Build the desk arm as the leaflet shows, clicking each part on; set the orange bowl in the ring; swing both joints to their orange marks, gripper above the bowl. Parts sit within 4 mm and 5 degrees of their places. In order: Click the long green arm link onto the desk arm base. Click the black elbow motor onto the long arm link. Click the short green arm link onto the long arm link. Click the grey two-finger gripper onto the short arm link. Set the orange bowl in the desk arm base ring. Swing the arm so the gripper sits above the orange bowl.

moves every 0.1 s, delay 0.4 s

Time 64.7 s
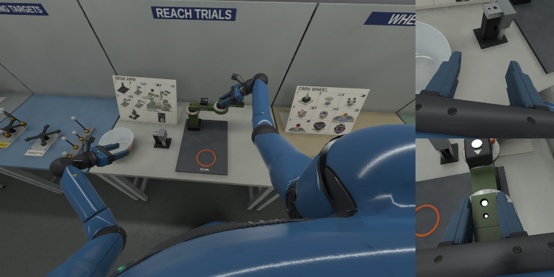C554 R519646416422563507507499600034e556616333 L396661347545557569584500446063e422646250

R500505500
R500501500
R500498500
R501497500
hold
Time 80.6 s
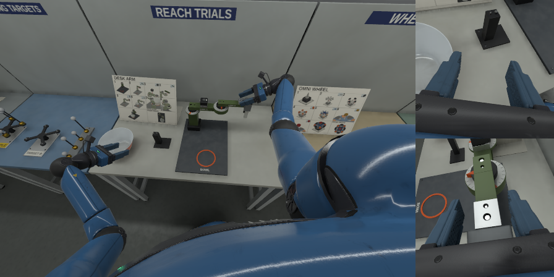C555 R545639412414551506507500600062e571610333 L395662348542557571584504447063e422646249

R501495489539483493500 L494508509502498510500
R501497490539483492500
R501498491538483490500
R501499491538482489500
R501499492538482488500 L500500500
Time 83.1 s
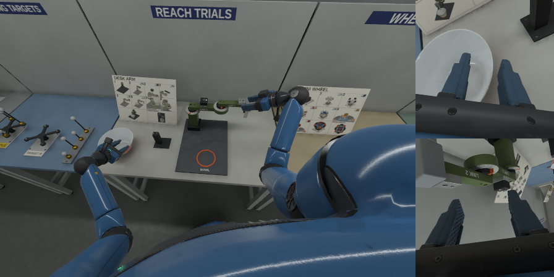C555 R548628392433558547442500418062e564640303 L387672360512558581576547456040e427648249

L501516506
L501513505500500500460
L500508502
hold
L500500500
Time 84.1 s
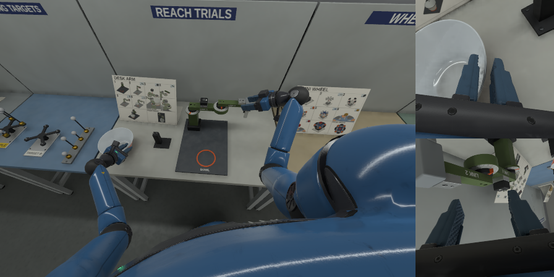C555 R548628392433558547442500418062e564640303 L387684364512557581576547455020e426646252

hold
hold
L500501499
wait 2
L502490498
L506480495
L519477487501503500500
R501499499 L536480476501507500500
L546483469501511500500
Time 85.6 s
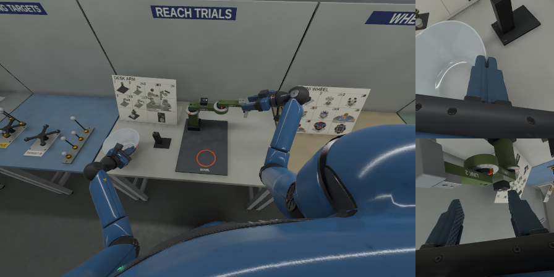C555 R548628392433558547442500418062e564640303 L403674353522557579571546447003e433650242

L560495477501520500500
L561496478501521500500
L562498480501520500500
L562500483500520500500
L562501487501519500500
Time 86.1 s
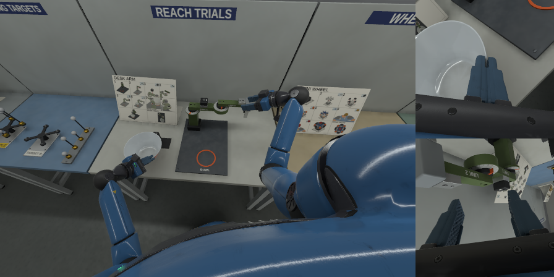C555 R548628392433558547442500418062e564640303 L434670337545557568550547427003e443653229

L561503490501518500500
L561506495501516499500
L560507500501515499500
L555509506501512500500
L548510510501509500500
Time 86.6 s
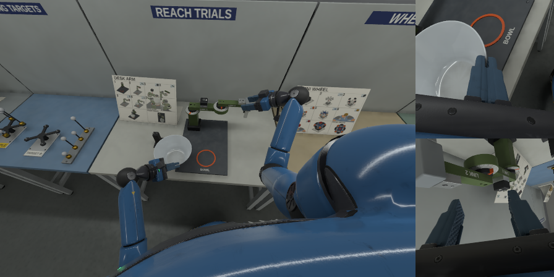C555 R548628392433558547442500418062e564640303 L468670328567558548521547414003e446653224

L536509510501506499500
L523506508501504499500
L511502504
hold
L500499500
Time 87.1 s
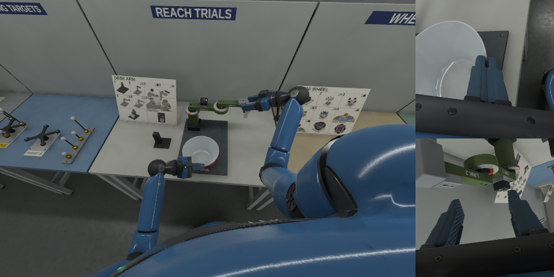C555 R548628392433558547442500418062e564640303 L495675329575557532502546411003e446653232

hold
L500499501501500500500
hold
L500499501
L500499501501500500500
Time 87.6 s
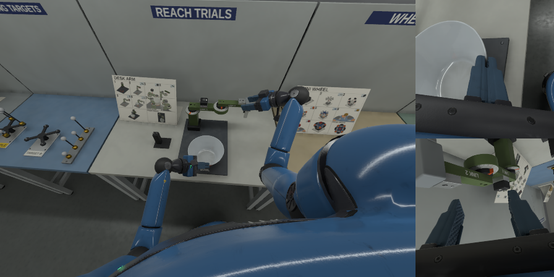C555 R548628392433558547442500418062e564640303 L501677332577557529499547412003e447653235

hold
hold
L500505500502500500500
L500511499503500500500
L500512499503500499500
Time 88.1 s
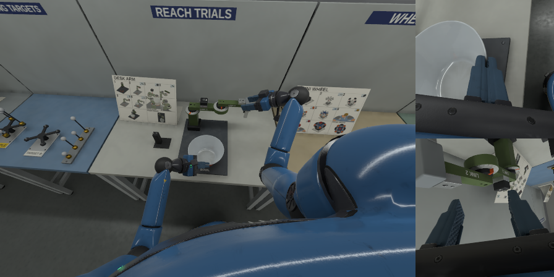C555 R548628392433558547442500418062e564640303 L501677332577557530499547412003e447652236

L499509499
hold
hold
L500501500
hold
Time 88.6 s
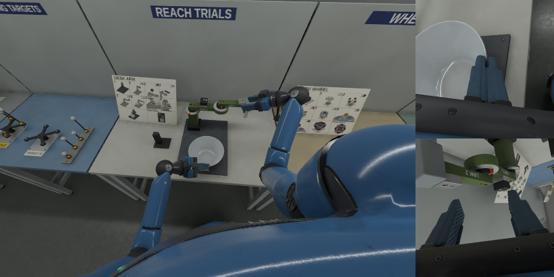C555 R548628392433558547442500418062e564640303 L501681332577555531499550413003e447653234

L500501500499500500537
L500500500
L500499501
L500498501
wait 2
L500500499
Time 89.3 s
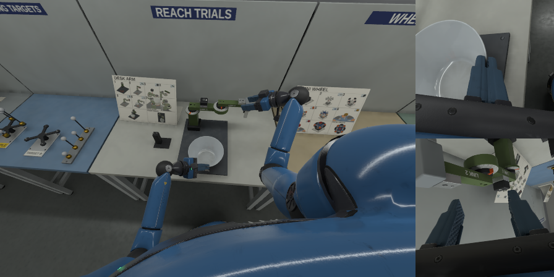C555 R548628392433558547442500418062e564640303 L501682332577555531499550413007e447653234

hold
hold
hold
hold
hold
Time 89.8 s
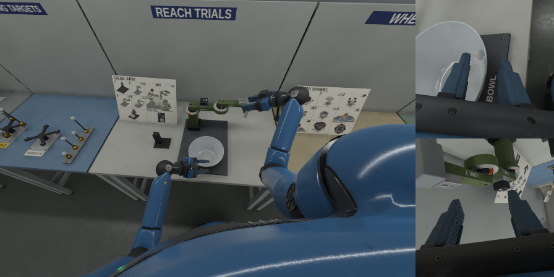C555 R548628392433558547442500418062e564640303 L501681332577555531499550413040e447653234

L500500499
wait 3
R501500508500496500500 L500491500
R501500517499490499500 L499482499
R502500522499484498500 L493480496498498500500
R503500524499480497500 L486483491494495498500
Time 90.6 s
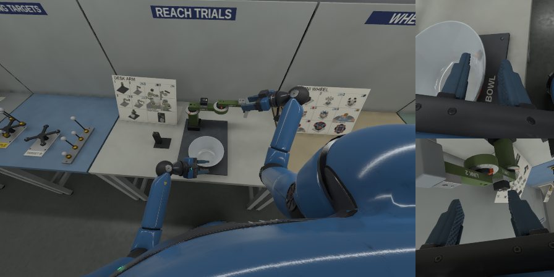C555 R548628392433558547442500418062e564640303 L501682332577555531499550413040e447653234

R503499523499478497500 L476491485485489494500
R502499520499479497500 L468500480476483491500
R502499517500483497500 L467504479474481490500
R502499516500487498500 L470506480477482491500
R502499513500492499500 L476506484483487494500
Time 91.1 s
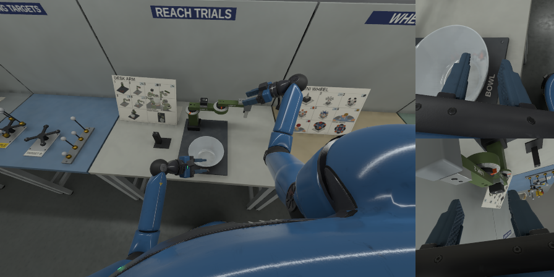C555 R549629402425560527466500406062e568630316 L496673329577556532506543410040e446653232

R502499509500496499500 L483504489490492497500
R501500505500498499500 L491502494495496498500
hold
hold
hold
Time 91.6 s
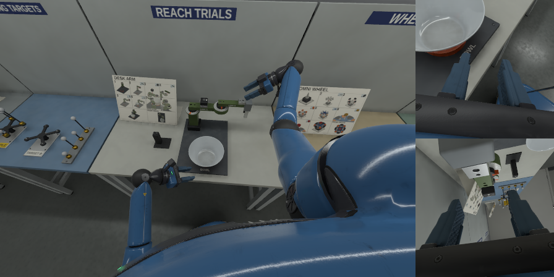C555 R550628411422562507492500400062e572610333 L481676319575557532537503407040e446653222

R497509500
R493519500500501500500
R491522500
R492520501
R493517501
R495514500500500500460
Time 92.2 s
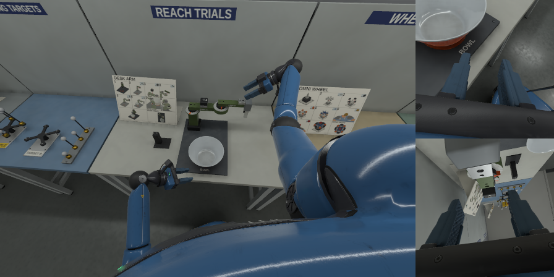C555 R550630412423563506493500400062e571608334 L479676318575557533540500408040e446653221

R497508499500500500460
R499503499500500500460
R500500500
R500500500500500500460
R500499500500500500465
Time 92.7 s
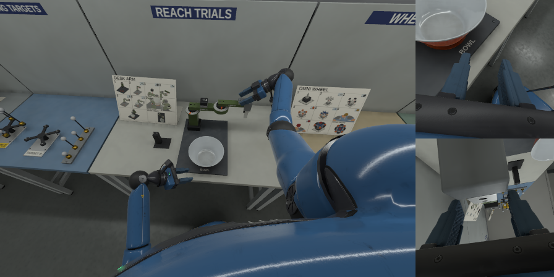C555 R546639413423563506492500400062e569611333 L479676318575557532539500408040e446653221

hold
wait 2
R499500492500504500500
R498500483500508500500
R496500473500510500500
R494500466500512500500
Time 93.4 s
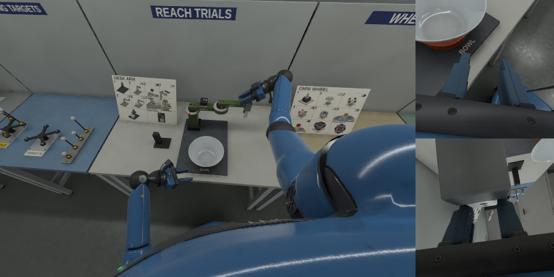C555 R545641412423563506492500400034e569612332 L479676318575557532539500408040e446653221

R490500460500514500500
R487499458500514500500
R484499459500514500500
R482500460500514500500
R481499464500513500500
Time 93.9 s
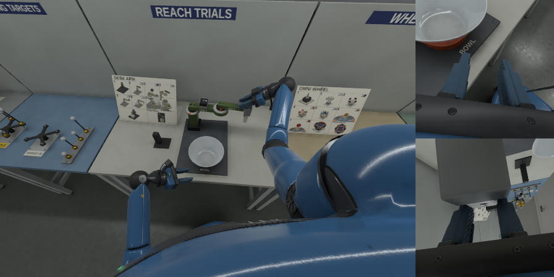C555 R544641403425563520475500403034e566629318 L479676318575557532539500408040e446653220

R481499468500511500500
R483499475500509500500
R486499481500506500500
R490500487500506500500
R492500490500507500500
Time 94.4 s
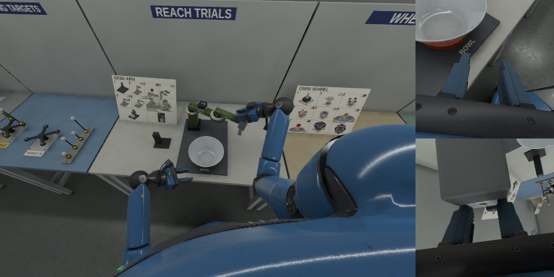C555 R536641383435563543445500416034e556647292 L479676318575557532539500408040e446653221

R492500491500510500500
R490500490499513500500
R488500490499516500500
R486500490500518500500
R484500490499520500500
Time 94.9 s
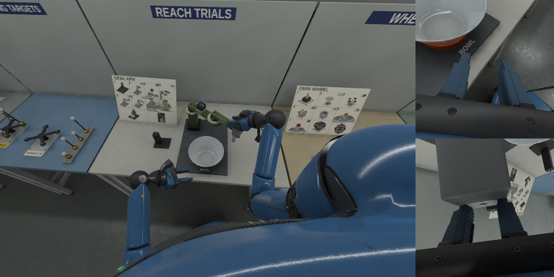C555 R529641374443563553432500427034e551651278 L479676318575557532539500408040e446653221

R483500491499521500500
R482500492500522500500
R481500494499522500500
R481500496499522500500
R481500498500522500500
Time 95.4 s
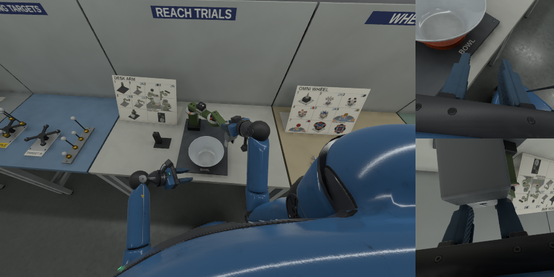C555 R522641369465563569411500455034e547653265 L479676318575557532539500408040e446653221

R482500499500520501500
R483500501500519501500
R485500502500517500500
R487500502500515501500
R490500502500512501500
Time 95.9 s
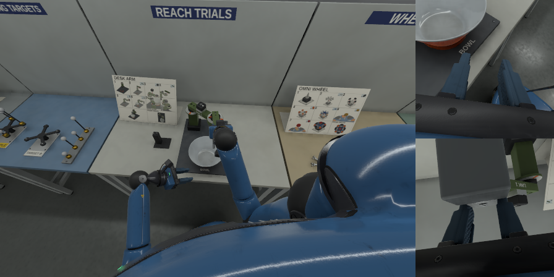C555 R512641366499563578400501498034e544653265 L479676318575557532539500408040e446653221

R492500502500509500500
R496500501500505501500
hold
hold
R500500499500500500528
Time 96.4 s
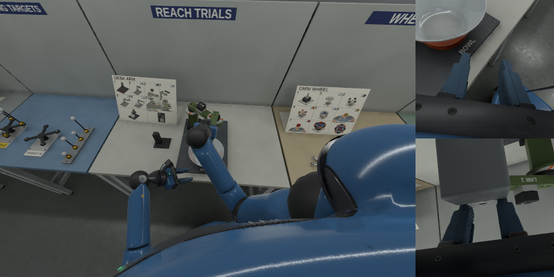C555 R504641367523563574404500529034e533651275 L479676318575557532539500408040e446653221

R500499499
hold
hold
hold
hold
hold
